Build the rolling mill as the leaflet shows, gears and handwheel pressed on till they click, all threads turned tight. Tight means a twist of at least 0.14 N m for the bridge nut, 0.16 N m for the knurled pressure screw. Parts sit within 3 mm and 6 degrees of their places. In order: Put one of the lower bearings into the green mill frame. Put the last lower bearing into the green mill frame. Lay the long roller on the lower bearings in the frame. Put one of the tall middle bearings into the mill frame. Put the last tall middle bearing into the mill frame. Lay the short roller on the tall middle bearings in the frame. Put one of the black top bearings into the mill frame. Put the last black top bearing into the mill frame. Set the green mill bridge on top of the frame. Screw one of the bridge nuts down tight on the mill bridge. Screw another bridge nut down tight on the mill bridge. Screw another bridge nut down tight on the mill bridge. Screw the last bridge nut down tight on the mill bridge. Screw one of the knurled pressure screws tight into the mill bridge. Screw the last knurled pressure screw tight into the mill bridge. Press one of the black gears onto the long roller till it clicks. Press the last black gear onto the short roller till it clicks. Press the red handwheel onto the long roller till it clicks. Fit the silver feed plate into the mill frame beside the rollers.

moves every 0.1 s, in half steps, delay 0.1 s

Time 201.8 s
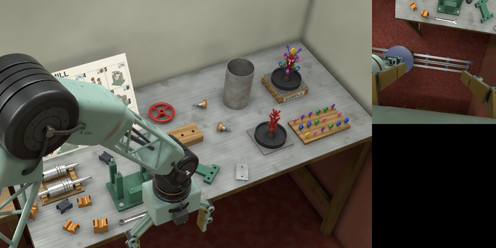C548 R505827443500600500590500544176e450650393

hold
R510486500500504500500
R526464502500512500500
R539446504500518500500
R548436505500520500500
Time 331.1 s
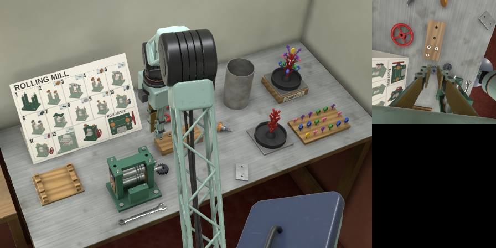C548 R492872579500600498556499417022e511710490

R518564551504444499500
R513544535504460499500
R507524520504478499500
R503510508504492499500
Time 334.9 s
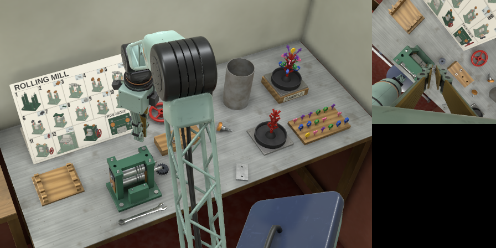C548 R478853557500600501535499594012e508697467

R474494452497422500500
R475496451498422501500
R475498451498424501500
R475498451498424501500
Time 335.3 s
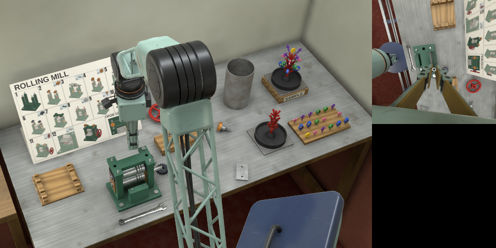C548 R473851546500600501476499597012e507694459

R474496452497424500500
R475494451497424500500
R475496451498424501500
R475500454497426502500
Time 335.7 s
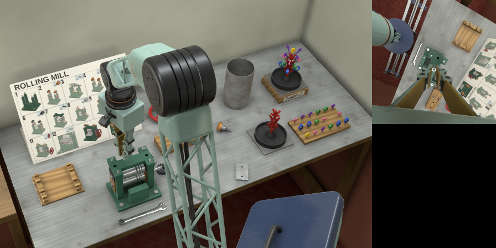C548 R467851535501600501426500567012e506692452

R478506459497434502500
R484516467497446500500
R489526481498466501500
R494532492498486501500
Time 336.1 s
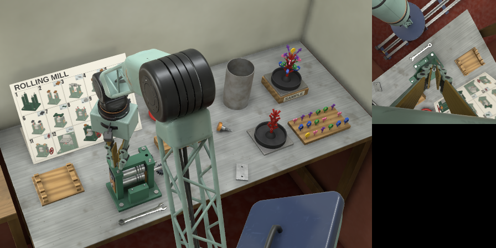C548 R463853527500600501404500527012e505691448

R500522497498496501500
R500506500
hold
hold
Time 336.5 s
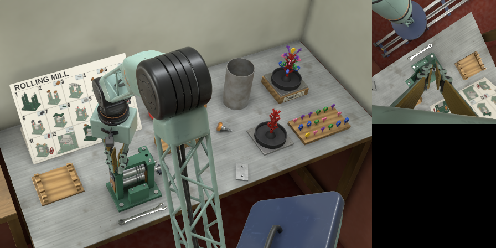C548 R463856526500600500403500524012e504692450

R500504500
R500508500
R500508500
R500506500
